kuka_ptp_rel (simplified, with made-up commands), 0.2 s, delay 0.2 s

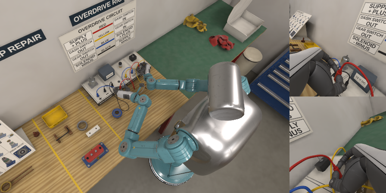R joints 46 0 -55 57 -42 -70 164, 678 -96 64, 90 19 -38, 23 -97 4, 1, tips 19 34 107, 19 57 108, 7 45 62. L joints 41 30 -57 113 -22 -86 142, 577 157 155, 82 -35 -46, -42 -91 -6, 2, tips 17 -34 106, 18 -58 108, 7 -45 63. Torso joints 339. Base. Camera 75 499 1141, 30 -37 -88, -68 -73 8

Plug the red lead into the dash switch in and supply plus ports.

R: GRIP(0.0)
R: SET_thumb({thumb_x 0.3, thumb_y 2.6, thumb_z -1.5})
R: SET_index({index_x 0.6, index_y -2.5, index_z -2.5})
L: GRIP(0.0)
